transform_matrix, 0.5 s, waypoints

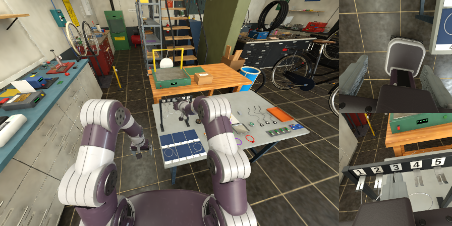R 700 -63 331, 87 29 -40, 30 -95 -4, 2. L 381 163 171, 0 0 -100, 0 -100 0, 94. Base. Camera 26 -2 858, 73 -2 -69, -2 -100 0
right matrix: 0.395 0.295 0.870 0.700 0.082 -0.955 0.287 -0.063 0.915 -0.042 -0.401 0.331; gripper: 0.002
left matrix: 1.000 0.000 -0.002 0.381 0.000 -1.000 -0.001 0.163 -0.002 0.001 -1.000 0.171; gripper: 0.094
base: 0.000 0.000 0.000

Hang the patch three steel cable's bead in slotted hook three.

right matrix: 0.394 0.294 0.871 0.717 0.081 -0.955 0.286 -0.060 0.916 -0.043 -0.400 0.326; gripper: 0.000
left matrix: 1.000 0.000 -0.001 0.380 0.000 -1.000 -0.001 0.163 -0.001 0.001 -1.000 0.171
